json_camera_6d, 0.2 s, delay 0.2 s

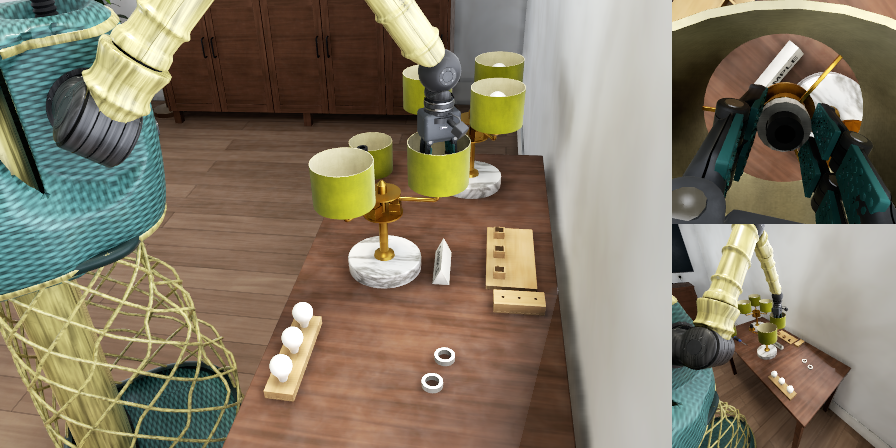R 227 -116 1397, 7 85 52, -97 18 -16, 39. Base. Camera 937, -7 -84 -53
{"arm": {"position": [0.227, -0.116, 1.397], "rotation": [0.226, 0.495, -0.839, -0.971, 0.179, -0.157], "gripper": 0.039}, "base": [0.000, 0.000, 0.000]}

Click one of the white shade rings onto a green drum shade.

{"arm": {"position": [0.227, -0.119, 1.395], "rotation": [0.226, 0.496, -0.838, -0.971, 0.181, -0.155], "gripper": 0.028}, "base": [0.000, 0.000, 0.000]}
